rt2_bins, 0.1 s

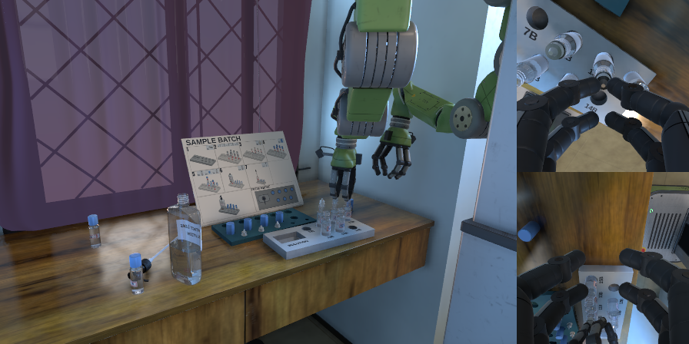R 418 -260 920, -2 21 -98, -100 -5 1, 30, tips 18 -23 146, 18 23 146, -18 23 147, -18 -23 147. L 424 -73 871, 0 1 -100, 53 -85 0, 5, tips 18 11 146, 18 -10 146, -18 -11 145, -18 10 146. Base. Camera -347 646 1206, 85 -47 -25, -48 -88 1

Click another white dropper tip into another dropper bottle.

0 128 128 128 128 128 128 195 128 128 128 128 128 128 128 128 128 128 128 128 128 128 128 128 128 128 255 128 130 129 128 125 130 128 126 130 128 130 129 128 128 128
